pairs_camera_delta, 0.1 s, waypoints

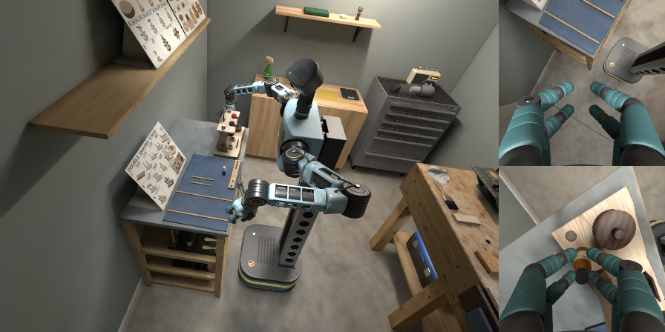R -150 -334 1900, -11 73 68, 80 47 -38, 12, tips 18 -14 131, 19 14 131, -19 15 131, -19 -15 131. L -43 188 1000, -32 48 82, 90 -13 42, 21, tips 19 18 131, 19 -19 131, -19 -19 131, -19 18 131. Base. Camera 1155, 11 -73 -67

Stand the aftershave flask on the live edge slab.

R: position x=+0 y=+3 z=+3 rotation rx=-0.1 ry=+0.2 rz=+0.5 grip=-1 thumb thumb_x=+0 thumb_y=+0 thumb_z=+0 index index_x=+0 index_y=+0 index_z=+0 middle middle_x=+0 middle_y=-14 middle_z=-5 ring ring_x=+0 ring_y=+15 ring_z=-6 | L: position x=+0 y=+0 z=+0 rotation rx=+0.1 ry=+0.1 rz=+0.0 grip=+1 thumb thumb_x=+0 thumb_y=+0 thumb_z=+0 index index_x=+0 index_y=+0 index_z=+0 middle middle_x=+0 middle_y=+0 middle_z=+0 ring ring_x=+0 ring_y=+0 ring_z=+0 | base forward=+0 left=+0 turn_left=+0.0
